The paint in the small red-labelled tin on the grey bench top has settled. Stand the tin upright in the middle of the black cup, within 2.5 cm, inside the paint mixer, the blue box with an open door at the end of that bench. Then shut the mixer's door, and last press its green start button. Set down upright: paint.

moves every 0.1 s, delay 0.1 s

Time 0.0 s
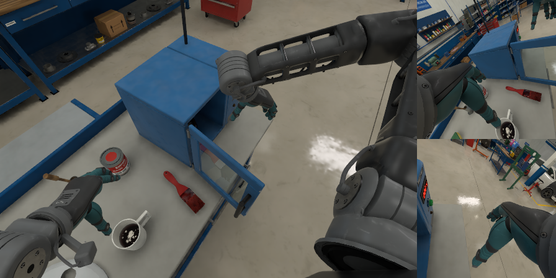C556 R531625358491599506595507530096t515488623i521606624m504606625r487607622e596549338 L443616287509599510509510401096t515512623i521394624m504394625r487393622e432629189

hold
R500498500 L500497500
R500491500e500491500 L500491500e500491500
R500483500e500482500 L500483500e500482499
R500476500e500476500 L500476500e500477500
R500473500e501475499 L500473500e499476503
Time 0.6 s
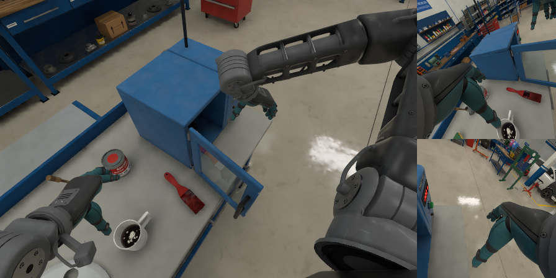C556 R531625358491599506595507530096t515488623i521606624m504606625r487607622e596550337 L443616287509599511509510401096t515512623i521394624m504394625r487393622e432630189

R500475500e500477499 L500475500e499477502
R500479500e500479500 L500479500e500479500
R500480500e500480500 L500480500e500479500
R500479500e500480500 L500479500e500479500
R500482500e500481501 L500482500e501481498
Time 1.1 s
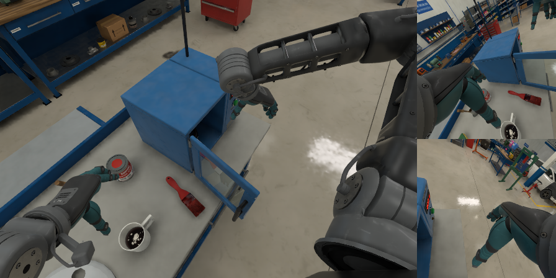C556 R531624358491599506595507530096t515488623i521606624m504606625r487607622e596549337 L443615287509599510509510401096t515512623i521394624m504394625r487393622e431629189

R500490500e499487502 L500490500e502486497
hold
hold
hold
L500499500
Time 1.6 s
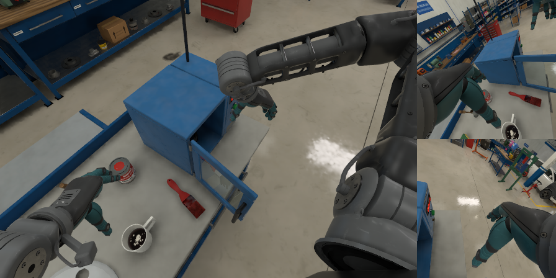C556 R531626358491599506595507530096t515488623i521606624m504606625r487607622e596549338 L443617287509599510509510401096t515512623i521394624m504394625r487393622e432629188

hold
B500499502
B500498507
B500495514
B500492521
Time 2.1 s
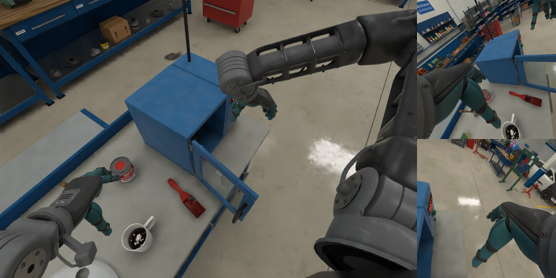C556 R531625358491599506595507530096t515488623i521606624m504606625r487607622e597549337 L443617287509599510509510401096t515512623i521394624m504394625r487393622e432629189

B500489528
B499486535
B499484542
B499481548
B497478553
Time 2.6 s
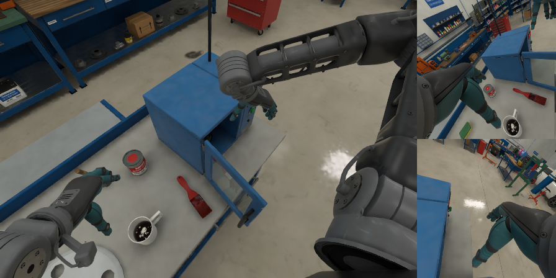C556 R531626358491599506595507530096t515488623i521606624m504606625r487607622e598549336 L443617287509599511509510401096t515512623i521394624m504394625r487393622e431629189

B495475558
B495472564
B493469569
B490467573
B488466576
